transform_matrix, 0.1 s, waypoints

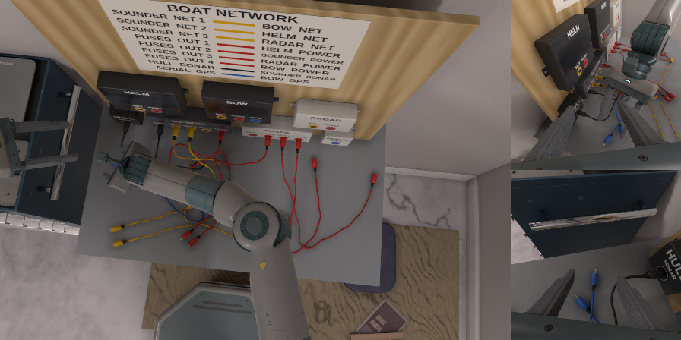R 624 316 88, 21 55 -81, 94 -35 1, 75. L 631 379 266, 36 -72 -59, -89 -45 0, 77. Base. Camera 394 -110 1271, 21 2 -98, 11 -99 0
right matrix: 0.278 0.937 0.210 0.624 0.759 -0.348 0.550 0.316 0.589 0.007 -0.808 0.088; gripper: 0.075
left matrix: 0.267 -0.893 0.362 0.631 -0.525 -0.449 -0.723 0.379 0.808 0.003 -0.589 0.266; gripper: 0.077
base: 0.000 0.000 0.000

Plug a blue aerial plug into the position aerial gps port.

right matrix: 0.283 0.936 0.208 0.623 0.758 -0.351 0.549 0.316 0.588 0.002 -0.809 0.089; gripper: 0.035
left matrix: 0.269 -0.893 0.362 0.631 -0.526 -0.451 -0.721 0.379 0.807 0.004 -0.590 0.266
